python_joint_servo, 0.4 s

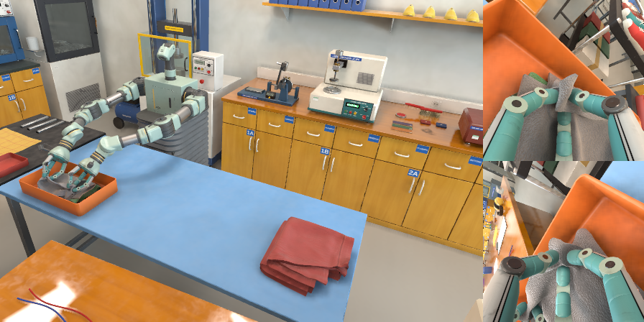R joints 79 13 -79 50 -150 48 33, 841 -98 78, 83 14 -54, -54 -4 -84, 13, tips 0 -15 147, 12 7 146, -13 7 147. L joints 86 8 -99 49 -146 42 37, 834 54 67, 83 -13 -54, 49 -28 83, 14, tips 0 15 147, 12 -7 146, -14 -7 147. Torso joints 253. Base. Camera 1616 1232 940, -79 -36 -50, -45 89 5
right.servo_j([1.386, 0.230, -1.373, 0.874, -2.624, 0.830, 0.572])
right.gripper.move(0.013)
right.move_thumb(0.000, -0.015, 0.147)
right.move_index(0.012, 0.007, 0.146)
right.move_middle(-0.013, 0.007, 0.147)
left.servo_j([1.495, 0.148, -1.730, 0.856, -2.546, 0.740, 0.651])
left.gripper.move(0.014)
left.move_thumb(0.000, 0.015, 0.147)
left.move_index(0.012, -0.007, 0.146)
left.move_middle(-0.014, -0.007, 0.147)
torso.move(0.253)
base.move(0.000, 0.000, 0.000)

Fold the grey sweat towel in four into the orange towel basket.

right.servo_j([1.386, 0.228, -1.375, 0.875, -2.635, 0.830, 0.578])
right.gripper.move(0.024)
right.move_thumb(0.000, -0.020, 0.146)
right.move_index(0.017, 0.010, 0.146)
right.move_middle(-0.017, 0.010, 0.147)
left.servo_j([1.497, 0.146, -1.729, 0.852, -2.541, 0.738, 0.647])
left.gripper.move(0.026)
left.move_thumb(0.000, 0.020, 0.146)
left.move_index(0.018, -0.010, 0.146)
left.move_middle(-0.019, -0.013, 0.148)
